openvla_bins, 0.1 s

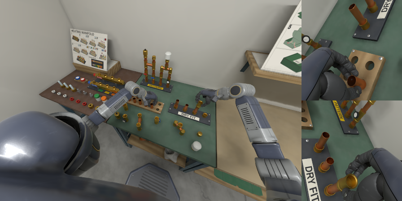R 322 16 651, -3 64 76, -40 -71 58, 24, tips 15 28 124, 24 67 125, 5 67 125, -10 43 56, -22 42 51. L 6 31 738, 0 63 77, -86 39 -33, 17, tips 15 -31 125, 24 -64 126, 7 -62 126, -10 -40 66, -22 -40 59. Base. Head 22 51. Camera 1446, 0 -63 -77

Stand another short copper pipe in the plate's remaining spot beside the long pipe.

128 128 128 128 128 128 81 128 126 128 128 129 128 128 129 128 128 128 128 128 128 128 128 128 128 128 128 128 3 128 124 126 128 130 127 128 129 126 128 128 127 128 128 128 128 128 128 128 128
